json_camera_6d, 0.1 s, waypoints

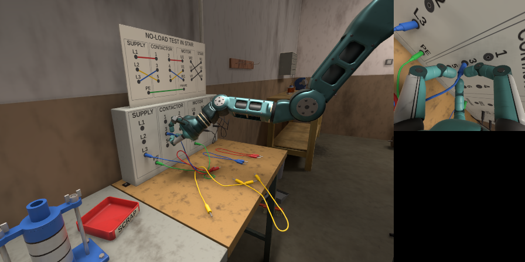R -102 17 766, -73 27 63, 33 -67 66, 17, tips 0 -15 136, 16 9 137, -14 8 136. Base. Camera 381, -4 -96 -27
{"arm": {"position": [-0.102, 0.017, 0.766], "rotation": [-0.605, -0.687, -0.403, 0.325, -0.674, 0.663], "gripper": 0.017, "thumb": [0.000, -0.015, 0.136], "index": [0.016, 0.009, 0.137], "middle": [-0.014, 0.008, 0.136]}, "base": [0.000, 0.000, 0.000]}

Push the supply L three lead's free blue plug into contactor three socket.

{"arm": {"position": [-0.098, 0.019, 0.764], "rotation": [-0.564, -0.698, -0.441, 0.340, -0.683, 0.646], "gripper": 0.009, "thumb": [0.000, -0.011, 0.136], "index": [0.011, 0.006, 0.136], "middle": [-0.010, 0.006, 0.136]}, "base": [0.000, 0.000, 0.000]}
